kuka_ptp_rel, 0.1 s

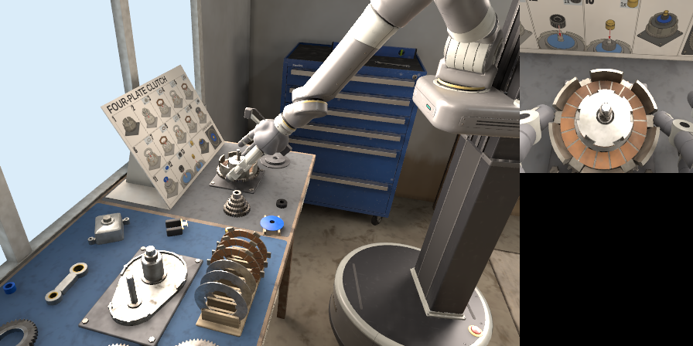R joints -55 55 -37 114 5 -16 142, 676 155 53, 65 -11 -75, -16 -99 0, 115, tips 0 -73 176, 30 98 175, 0 66 178, -30 98 175. Torso joints 819. Camera 548 1079 570, 6 -86 -51, -99 -10 4

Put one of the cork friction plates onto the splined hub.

GRIP(125.0)
SET_thumb({thumb_x 0.0, thumb_y -0.9, thumb_z 0.0})
SET_index({index_x 0.0, index_y 13.1, index_z -8.1})
SET_middle({middle_x 0.0, middle_y 4.6, middle_z 0.1})
SET_ring({ring_x 0.0, ring_y 13.1, ring_z -8.1})
